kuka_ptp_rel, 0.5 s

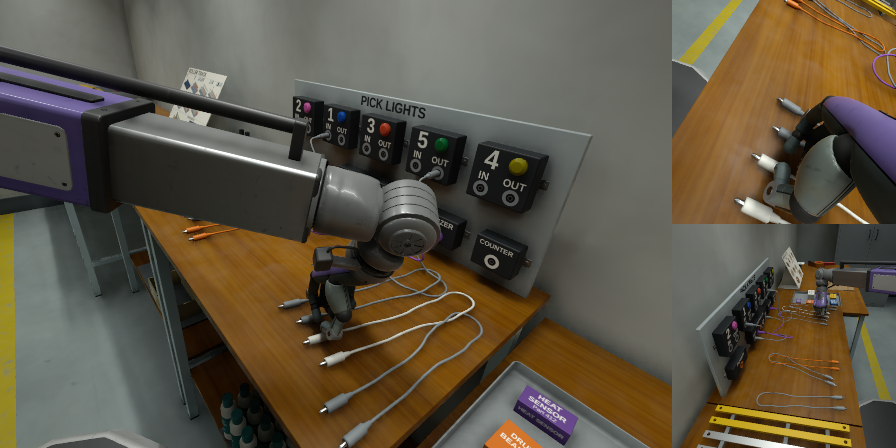R joints 43 80 172 19 -102 -113, 482 -354 20, -25 -11 -96, 25 95 -18, 0, tips 18 34 103, 19 62 104, 6 36 85, -9 31 77, -18 32 69. Torso joints 693. Base. Camera 232 -633 390, 61 65 -46, 75 -66 6

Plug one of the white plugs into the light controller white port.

PTP_REL {A1 0.38, A2 -1.98, A3 4.1, A4 -0.27, A5 1.74, A6 -1.02}
GRIP(2.0)
SET_thumb({thumb_x 0.0, thumb_y -2.0, thumb_z 1.3})
SET_index({index_x 0.1, index_y 2.0, index_z 1.3})
SET_middle({middle_x 0.1, middle_y 1.0, middle_z 1.8})
SET_ring({ring_x 0.1, ring_y 1.1, ring_z 1.6})
